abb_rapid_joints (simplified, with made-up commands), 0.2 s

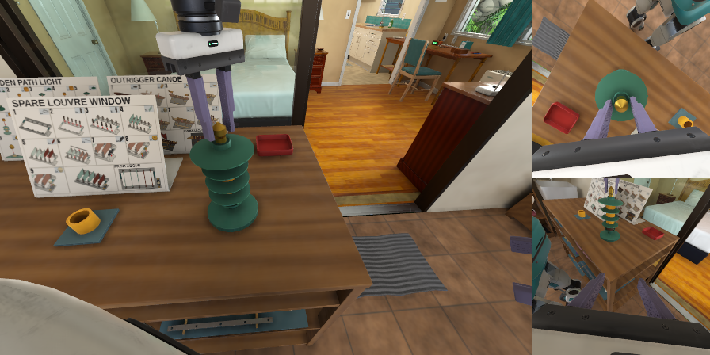R joints -22 77 38 120 -54 71 -47, 383 -257 199, 28 76 -59, 94 -34 0, 77. L joints 138 42 -120 90 -56 96 109, 457 258 271, 0 0 -100, -93 36 0, 42. Torso joints 350. Base. Head 21 42. Camera 148 31 466, 69 27 -67, 37 -93 0
T_ROB_R: MoveAbsJ [-21.8,77.0,37.6,120.2,-54.4,70.8,-47.0], v10, fine, tool0;
T_ROB_R: g_MoveTo 77.5;
T_ROB_L: MoveAbsJ [138.1,42.1,-119.7,89.8,-56.5,96.1,109.3], v10, fine, tool0;
T_ROB_L: g_MoveTo 42.0;
Set_torso [349.8];
Set_base [0.0,0.0,0.0];
Set_head [21.4,41.8];

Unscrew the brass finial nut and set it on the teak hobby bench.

T_ROB_R: MoveAbsJ [-21.9,77.0,37.6,120.2,-54.5,70.8,-47.1], v10, fine, tool0;
T_ROB_L: MoveAbsJ [135.2,43.3,-115.4,89.9,-58.8,98.0,81.6], v100, fine, tool0;
Set_base [-0.1,0.0,0.0];
Set_head [21.3,41.7];
